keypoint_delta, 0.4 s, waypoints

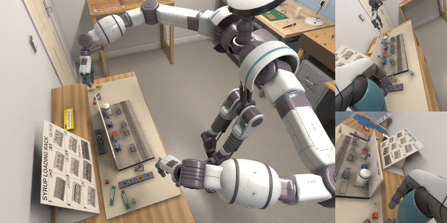R -493 926 1103, 0 100 -6, -11 -6 -99, 12, tips 21 35 153, 23 81 155, 8 55 93. L 10 876 434, 0 100 0, 68 0 -73, 51, tips 22 -22 153, 30 -93 155, 6 -94 155. Base. Camera 1958, -1 74 68, 100 1 0

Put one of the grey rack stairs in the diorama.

R492546513501501504498500495t500500500i499500500m500500500 L499500500502501501501500500t500501500m500500500 B499500500
